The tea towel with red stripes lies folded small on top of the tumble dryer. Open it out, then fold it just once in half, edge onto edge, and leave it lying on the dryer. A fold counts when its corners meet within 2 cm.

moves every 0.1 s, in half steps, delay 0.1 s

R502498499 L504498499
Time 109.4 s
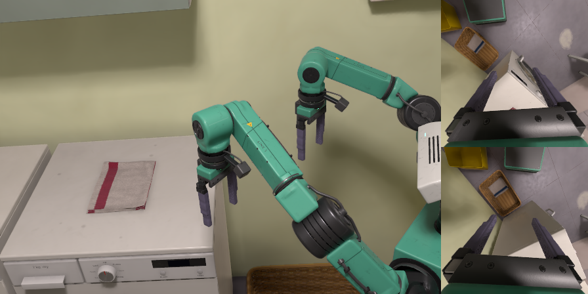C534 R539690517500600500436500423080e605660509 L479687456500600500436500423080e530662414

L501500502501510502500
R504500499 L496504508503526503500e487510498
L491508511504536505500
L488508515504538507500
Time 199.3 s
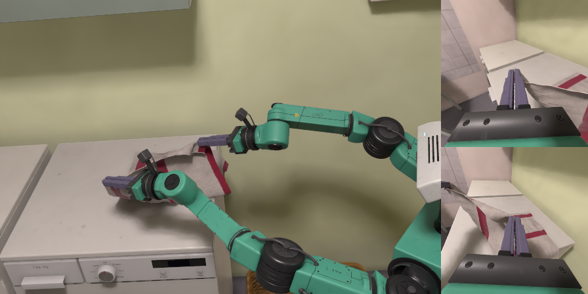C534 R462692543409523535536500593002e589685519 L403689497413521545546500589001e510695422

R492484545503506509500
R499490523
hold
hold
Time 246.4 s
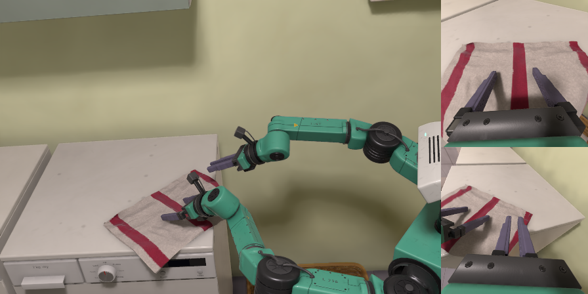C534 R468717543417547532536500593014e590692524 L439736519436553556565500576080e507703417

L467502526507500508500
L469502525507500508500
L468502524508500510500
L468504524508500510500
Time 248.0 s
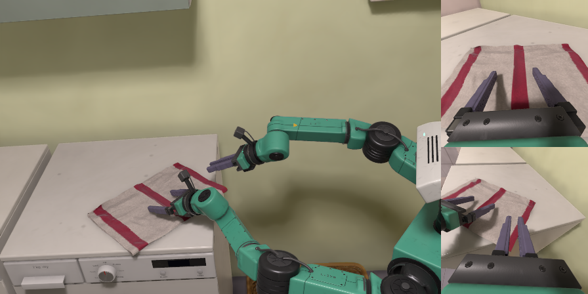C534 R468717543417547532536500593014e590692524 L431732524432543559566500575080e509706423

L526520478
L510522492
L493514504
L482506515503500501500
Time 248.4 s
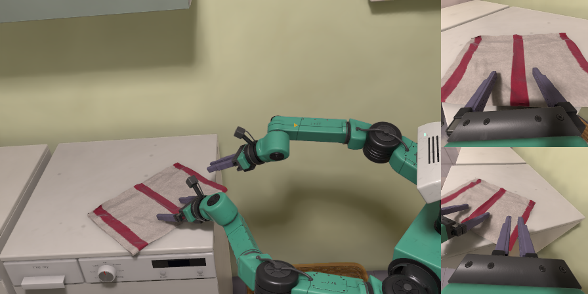C534 R468717543417547532536500593014e590692524 L436736519433546558566500575080e507705416

L472506524504500505500
R501502502 L465506529504500507500
L463506529504500505500
L467508528504500505500
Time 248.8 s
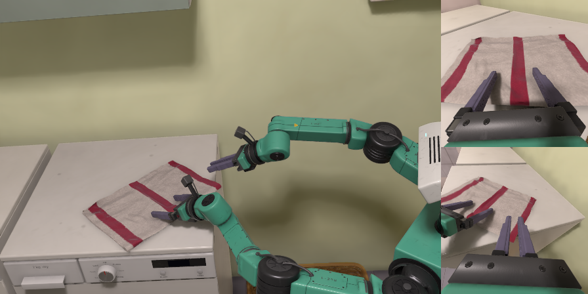C534 R468717543417547532536500593014e590692524 L431736523432542559566500575080e508708423

L472508524504500505500
L479504520504500505500
L489488510
L500466500
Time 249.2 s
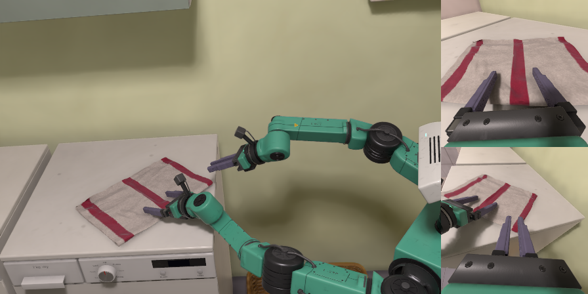C534 R468717543417547532536500593014e590692524 L425735529430538561566500575080e512711433

L511440488499500498500
L522428478497500499500
L527424474497500499500
L523430475497500497500
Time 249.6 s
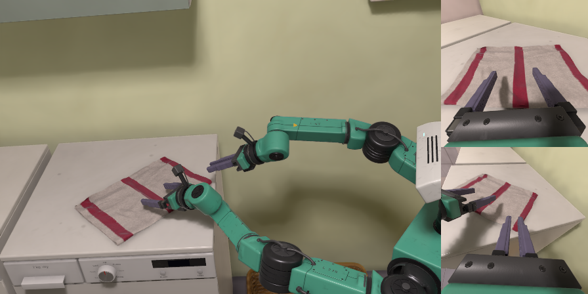C534 R468718543417547532536500593014e590692524 L426725527430539561566500575080e511705430

L521440480
L518452483
L511472490499500498500
hold
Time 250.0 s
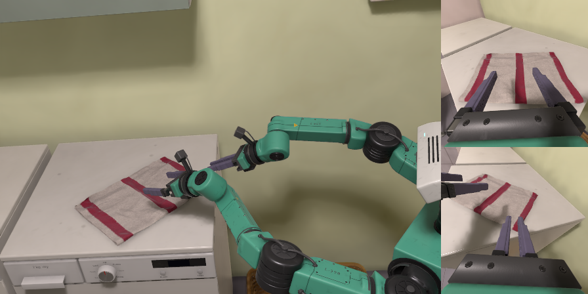C534 R468718543417547532536500593014e590692524 L430713523431540560566500575080e510697423

hold
hold
R526482495499498498540 L519488477497498499500
R550464492499494498540 L537476454497498497500
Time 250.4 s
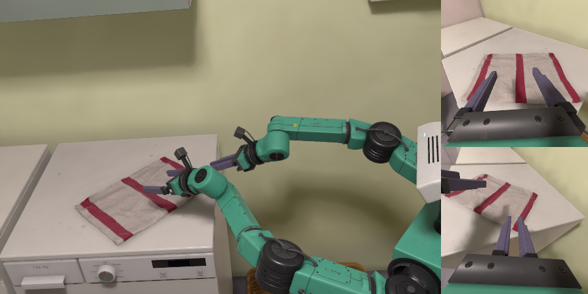C534 R468718543417547532536500593014e590692524 L430712522431541560566500575080e510697423

R564450489499492498540 L548464437497496497500e494474432
R564450489499492496530 L553464433496496495500e500474430
R562454490498492494500 L553466431496494493500
R560456490498492494500 L551468432496494493500
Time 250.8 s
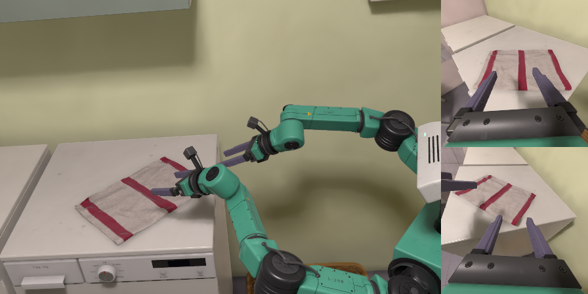C534 R479709541417548527531500595066e601686530 L439706511431544557564500577080e509692409

R560456490498492494500 L553468433494496494500
R558456491499492496500 L553466433494496494500
R552460493499492496500 L548468437496496493500
R542470494499494496500 L544472443496496493500
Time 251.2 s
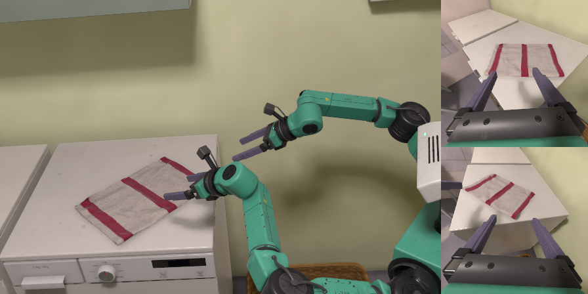C534 R491700539417551522526500597080e611683534 L450699497431549553561500579080e510690395

R524484496 L535480454496496495500
L528484463497496497500
L516490478497498497500
hold
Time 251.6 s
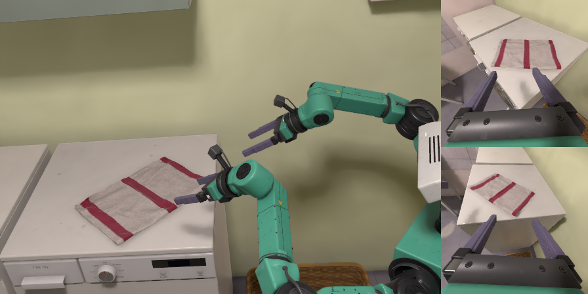C534 R497696538417553520523500597080e615683536 L457694487431552551559500581080e512689388

R502498499
hold
hold
hold
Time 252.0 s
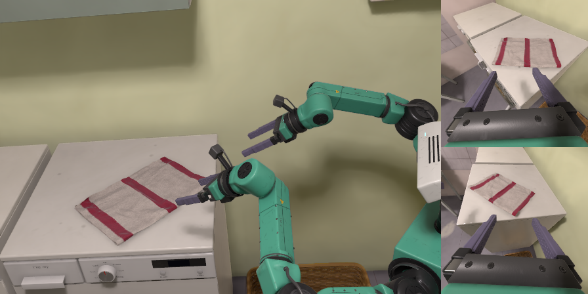C534 R496696538417553520523500597080e615683536 L458694486431553550559500581080e512689388

L504496499
hold
hold
hold
hold
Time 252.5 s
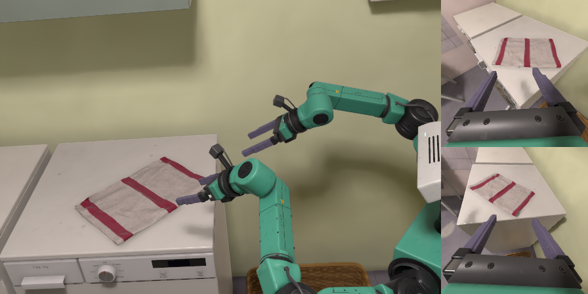C534 R496696538417553520523500597080e615682536 L458694486431553550559500581080e512689388

hold
hold
hold
hold
